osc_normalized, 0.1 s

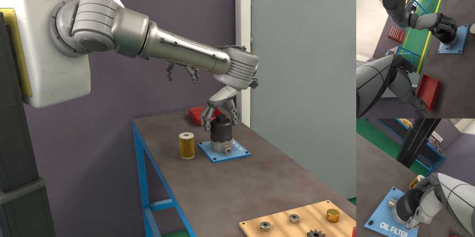R 600 -193 106, 0 -1 -100, -85 53 -1, 93, tips 10 -4 134, 25 103 135, 7 106 135, -11 104 132. L 678 67 232, 34 18 -93, -47 88 0, 94, tips 10 4 134, 25 -106 136, 6 -107 135, -11 -107 131. Base. Camera -409 -979 624, 66 66 -35, 69 -72 -6

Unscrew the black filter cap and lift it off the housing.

[-0.005, 0.003, -0.001, 0.000, -0.003, -0.333, -0.74, 0.000, 0.000, 0.000, 0.000, 0.000, 0.000, 0.000, 0.000, 0.000, 0.000, 0.000, 0.000, -0.001, -0.002, 0.000, 0.000, 0.000, 0.000, -0.82, 0.000, 0.000, 0.000, 0.000, 0.000, 0.000, 0.000, 0.000, 0.000, 0.000, 0.000, 0.000, 0.000, 0.000, 0.000]
